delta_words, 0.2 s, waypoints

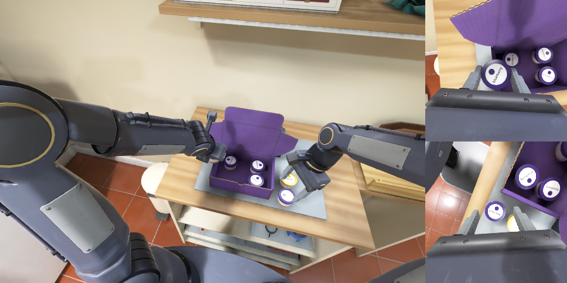R 248 555 292, -25 97 -7, -26 0 96, 70. L 6 527 412, 23 85 48, 90 0 -44, 56. Base. Camera 663, 0 75 66, 100 0 0

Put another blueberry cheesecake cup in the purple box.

R right 5 down 2 near 3 ccw 5 L right 35 down 1 near 25 ccw 9 close 3 B500500500
